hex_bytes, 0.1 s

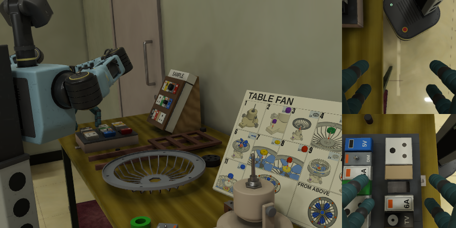R -365 396 1569, 19 88 -43, -91 0 -40, 77, tips 19 -47 131, 19 46 131, -19 44 131, -19 -43 131. L -564 331 1667, 11 97 -24, -91 0 -41, 78, tips 19 47 131, 19 -47 131, -19 -47 131, -19 47 131. Base. Camera 481, -1 23 97, 100 6 0

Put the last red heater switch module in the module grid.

8CD76D8257777A39014D78008008008008008008008008008008008007FC8038008008008004C5800800800800800800800800800800800800800800800
